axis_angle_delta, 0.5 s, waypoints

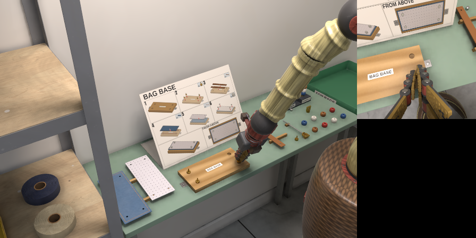R 473 -54 53, 39 -30 -87, -61 -80 0, 2. Base. Camera 42 965 975, 47 -68 -57, -84 -54 -4

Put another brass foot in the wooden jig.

position: 0.0 0.0 -0.8; rotation: -0.46 -0.89 0.04 0.5; gripper: 0.0
base: 0.0 -0.1 0.1
